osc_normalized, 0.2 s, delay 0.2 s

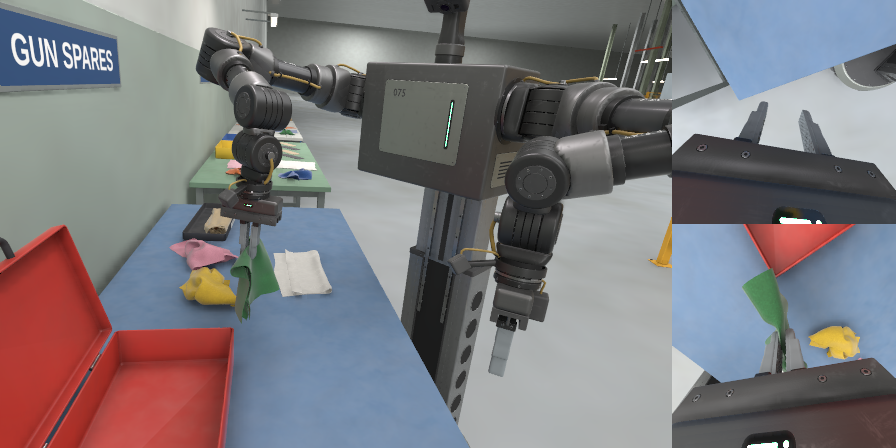R 501 -120 1017, 4 -6 -100, 61 -79 8, 7. L 376 364 983, 13 5 -99, -93 -34 -14, 45. Base. Camera 935 549 1351, -68 -66 -32, -72 69 7

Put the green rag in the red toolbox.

[0.000, 0.000, 0.000, 0.000, 0.000, 0.000, 0.91, 0.000, 0.000, 0.000, 0.000, 0.000, 0.000, 0.19, 0.060, 0.003, 0.148]
